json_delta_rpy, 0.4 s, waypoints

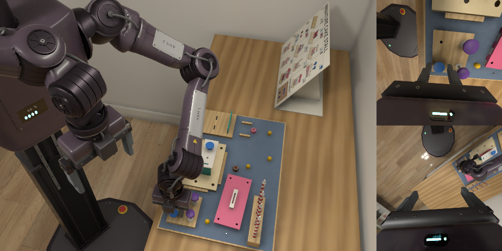R 376 -15 520, 0 0 -100, 0 100 0, 110. L 353 164 48, 0 0 -100, 86 51 0, 40. Base. Camera 783 -181 1114, -46 45 -76, 72 70 -2

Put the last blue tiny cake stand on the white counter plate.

{"right": {"position": {"x": -0.1, "y": 0.1, "z": 0.1}}, "left": {"position": {"x": 0.2, "y": 0.0, "z": -3.8}, "rotation": {"roll": 0.0, "pitch": -0.1, "yaw": 0.0}}, "base": {"forward": 0.1, "left": 0.0, "turn_left": 0.0}}
